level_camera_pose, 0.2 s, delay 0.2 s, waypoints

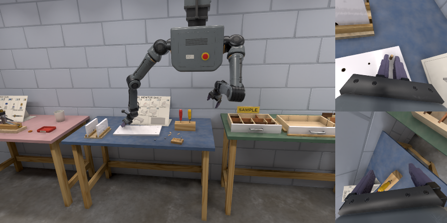R 378 485 1635, -12 84 53, 55 50 -66, 94. L -454 711 1734, -62 71 34, 48 0 87, 16. Base. Camera 748, -1 32 95, 100 4 0
R595621659488584553555550434094 L386678683438571534548500587016 B500500500

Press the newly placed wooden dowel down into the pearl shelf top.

L386677683438571535548500588016
